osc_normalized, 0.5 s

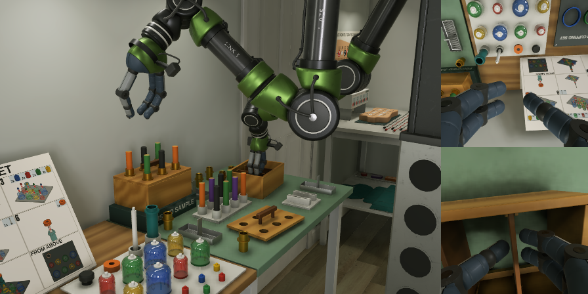R 563 -181 62, -2 11 -99, -28 95 11, 11, tips 0 -14 145, 12 14 146, -12 14 147. L 366 449 394, 26 7 -96, -7 100 5, 19, tips 0 18 145, 12 -18 147, -12 -18 147. Base. Camera -426 991 554, 69 -68 -25, -71 -71 0

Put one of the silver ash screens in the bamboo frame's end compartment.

[-0.074, -0.129, 0.297, -0.025, 0.034, 0.015, 0.60, 0.000, -0.045, 0.000, 0.000, 0.037, 0.000, 0.000, 0.039, 0.001, 0.193, -0.517, -0.461, 0.079, 0.273, -0.952, 0.77, 0.000, 0.008, 0.010, 0.000, 0.002, 0.002, 0.000, 0.002, 0.002, 0.000, 0.000, 0.000]
